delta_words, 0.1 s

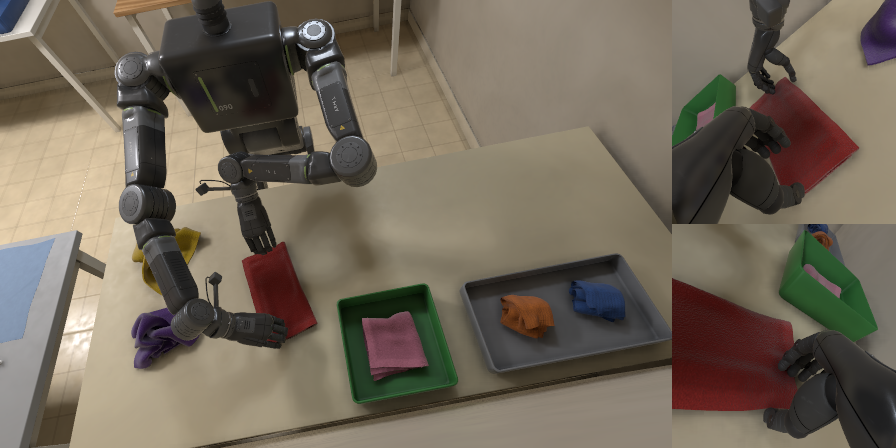R -268 887 191, 6 100 0, 100 -6 -1, 48, tips 14 16 125, 21 78 126, 4 78 125, -12 79 121, -28 81 109. L -303 822 423, 2 100 -5, -23 5 97, 45, tips 15 -17 124, 21 -77 126, 4 -77 125, -12 -78 122, -28 -80 109. Base. Camera 910, -9 87 49, 99 10 0

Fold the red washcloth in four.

R right 3 open 9t501496500i500504500m500504500r500504500l500504500 L right 0 open 1t500500500i500500500m500500500r500501500l500500500 B500500500
